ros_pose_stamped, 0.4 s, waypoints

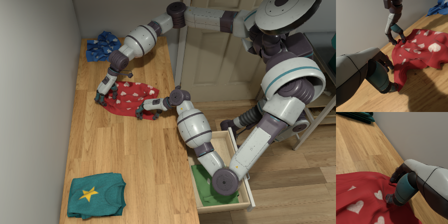R 880 -128 822, -3 -2 -100, 81 58 -4, 47, tips 21 24 153, 30 91 154, 6 92 154. L 666 7 829, 21 -3 -98, -97 14 -21, 52, tips 21 -22 154, 30 -95 155, 5 -95 155. Base. Camera 719 898 2019, -11 -60 -79, -99 11 5
right_pose: {position: {x: 0.8803, y: -0.1280, z: 0.8217}, orientation: {x: -0.459, y: -0.888, z: 0.016, w: 0.008}}
right_gripper: {position: 0.0470}
right_thumb: {thumb_x: 0.0214, thumb_y: 0.0242, thumb_z: 0.1525}
right_index: {index_x: 0.0296, index_y: 0.0909, index_z: 0.1543}
right_middle: {middle_x: 0.0059, middle_y: 0.0924, middle_z: 0.1540}
left_pose: {position: {x: 0.6655, y: 0.0069, z: 0.8286}, orientation: {x: -0.650, y: 0.753, z: -0.078, w: 0.069}}
left_gripper: {position: 0.0522}
left_thumb: {thumb_x: 0.0207, thumb_y: -0.0221, thumb_z: 0.1535}
left_index: {index_x: 0.0302, index_y: -0.0947, index_z: 0.1549}
left_middle: {middle_x: 0.0054, middle_y: -0.0947, middle_z: 0.1545}
base: {forward: 0.0000, left: 0.0000, turn_left: 0.000}

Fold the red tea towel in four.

right_pose: {position: {x: 0.8825, y: -0.1262, z: 0.8217}, orientation: {x: -0.456, y: -0.883, z: 0.102, w: 0.053}}
right_gripper: {position: 0.0503}
right_thumb: {thumb_x: 0.0215, thumb_y: 0.0235, thumb_z: 0.1533}
right_index: {index_x: 0.0295, index_y: 0.0939, index_z: 0.1545}
right_middle: {middle_x: 0.0059, middle_y: 0.0934, middle_z: 0.1540}
left_pose: {position: {x: 0.6668, y: 0.0071, z: 0.8239}, orientation: {x: -0.653, y: 0.750, z: -0.077, w: 0.071}}
left_gripper: {position: 0.0574}
left_thumb: {thumb_x: 0.0187, thumb_y: -0.0160, thumb_z: 0.1525}
left_index: {index_x: 0.0302, index_y: -0.0947, index_z: 0.1548}
left_middle: {middle_x: 0.0055, middle_y: -0.0947, middle_z: 0.1545}
base: {forward: 0.0005, left: -0.0010, turn_left: -0.001}
